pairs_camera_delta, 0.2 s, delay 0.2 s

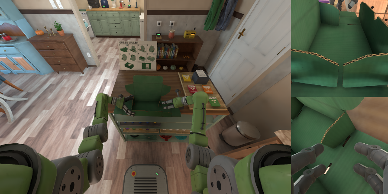R 162 57 754, -61 19 77, 75 -18 64, 44, tips 18 -30 146, 18 30 146, -18 30 147, -18 -30 146. L -83 69 787, 95 22 22, -3 77 -64, 126, tips 18 82 139, 18 -83 141, -18 -80 142, -18 83 140. Base. Head 0 50. Camera 1579, 0 -64 -77

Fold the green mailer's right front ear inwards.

R: position x=+22 y=+2 z=-3 rotation rx=-13.4 ry=-2.8 rz=+11.8 thumb thumb_x=+0 thumb_y=+0 thumb_z=+0 index index_x=+0 index_y=+0 index_z=+0 middle middle_x=+0 middle_y=+0 middle_z=+0 ring ring_x=+0 ring_y=-1 ring_z=+0 | L: position x=+0 y=+1 z=+2 rotation rx=+0.5 ry=-0.3 rz=+0.0 thumb thumb_x=+0 thumb_y=-21 thumb_z=+7 index index_x=+0 index_y=+41 index_z=+11 middle middle_x=+0 middle_y=+45 middle_z=+8 ring ring_x=+0 ring_y=-62 ring_z=+7 | base forward=+0 left=+0 turn_left=+0.0 | head pan=+0.1 tilt=+0.0
